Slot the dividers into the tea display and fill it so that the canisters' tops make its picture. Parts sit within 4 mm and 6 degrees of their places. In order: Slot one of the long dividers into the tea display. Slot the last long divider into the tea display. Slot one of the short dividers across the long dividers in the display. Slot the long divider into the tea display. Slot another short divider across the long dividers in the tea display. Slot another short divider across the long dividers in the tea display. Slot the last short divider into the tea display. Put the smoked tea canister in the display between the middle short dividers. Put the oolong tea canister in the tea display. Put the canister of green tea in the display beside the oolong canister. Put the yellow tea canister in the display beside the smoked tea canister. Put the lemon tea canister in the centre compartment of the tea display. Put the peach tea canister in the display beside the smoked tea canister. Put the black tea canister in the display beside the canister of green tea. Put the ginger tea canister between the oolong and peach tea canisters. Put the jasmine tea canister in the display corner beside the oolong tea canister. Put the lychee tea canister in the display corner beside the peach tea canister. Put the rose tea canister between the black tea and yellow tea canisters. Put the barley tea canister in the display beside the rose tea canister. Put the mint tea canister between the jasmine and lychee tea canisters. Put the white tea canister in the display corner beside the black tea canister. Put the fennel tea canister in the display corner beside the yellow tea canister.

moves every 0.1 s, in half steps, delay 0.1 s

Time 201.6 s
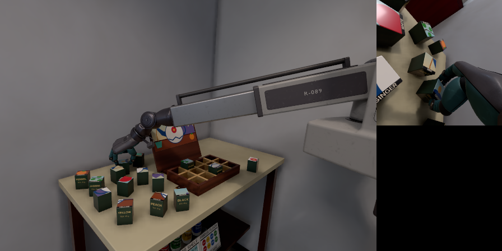C513 R437590452485591538407500463037t515517622i524569623m506569623r492530574l483531565e492537439

R541462488499520502500r500499496l501500497
R562452484500530503500m500495498r500499496l501500497
R576444479500536503500r500499496
R581442476500538503500t500511498i500494499r500499496l500500498
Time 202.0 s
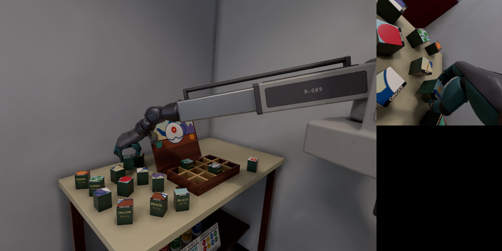C513 R444583450489591539403499475037t515517622i523569623m506569623r492529569l484530560e500530434

R581448478499538502500r500500496l500501499
R582452484502540501500
R583458492502540501500
R586466499503540502500m500495499r499500497l500501499
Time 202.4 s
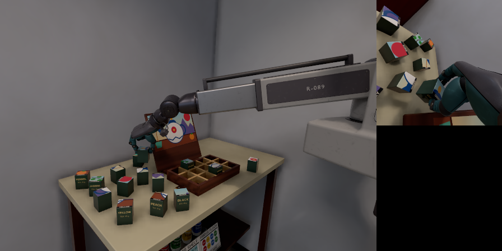C513 R461572445498591540400496502037t515516622i524569623m506569623r492528566l483530558e515521422

R588474509504538501500
R590482517504538501500
R589490524506540499500
R590498533506540499500
